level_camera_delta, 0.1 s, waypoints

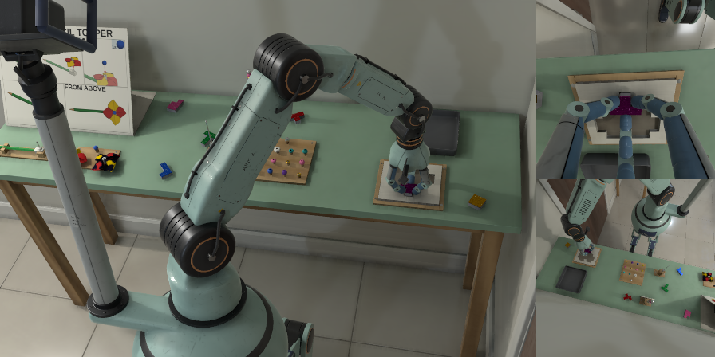R 195 1211 1059, 3 100 -2, -69 4 73, 21, tips 0 -18 147, 16 9 146, -17 10 147. Base. Camera 1239, -9 73 68, 99 12 0

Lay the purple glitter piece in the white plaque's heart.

R499500500500500500498t500501500i500501500m501499500 B500500500
